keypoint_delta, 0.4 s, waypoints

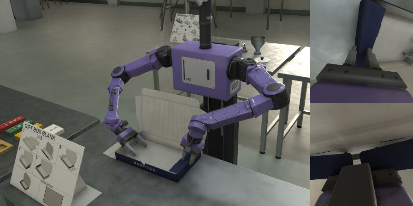R -155 956 1426, 67 56 -49, 59 0 81, 80. L 81 919 1264, -23 96 18, -78 -29 55, 31. Base. Camera 1776, -3 44 90, 100 8 0

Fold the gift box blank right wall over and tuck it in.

R501510500498504503498503503 L462512524582528436572488443 B500500500
